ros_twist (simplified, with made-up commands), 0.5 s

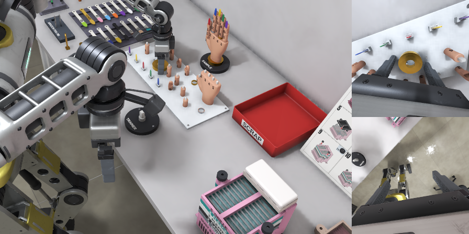R 296 -274 1157, 0 0 -100, 0 -100 0, 110. L 453 389 821, 0 0 -100, 5 100 0, 74. Base. Camera 334 -767 1758, 11 68 -72, 99 -10 6

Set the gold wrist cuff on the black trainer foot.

right_twist: {linear: {x: 0.000, y: 0.000, z: 0.000}, angular: {x: 0.00, y: 0.00, z: 0.00}}
right_gripper: {position: 0.110}
left_twist: {linear: {x: 0.000, y: 0.000, z: 0.000}, angular: {x: -0.01, y: -0.01, z: 0.00}}
left_gripper: {position: 0.047}
cmd_vel: {linear: {x: 0.000, y: 0.000}, angular: {z: 0.000}}
